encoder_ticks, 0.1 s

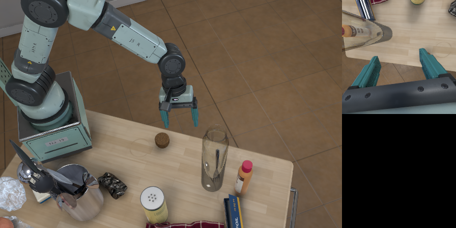R joints 30 25 7 109 -26 42 -72, 409 -276 282, 1 -27 -96, -92 38 -11, 82. Camera 254 -817 1115, 13 57 -81, 95 -31 -7
2391,2336,2129,3286,1749,2529,1232,82

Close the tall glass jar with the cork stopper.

2457,2342,2165,3362,1833,2437,1199,82
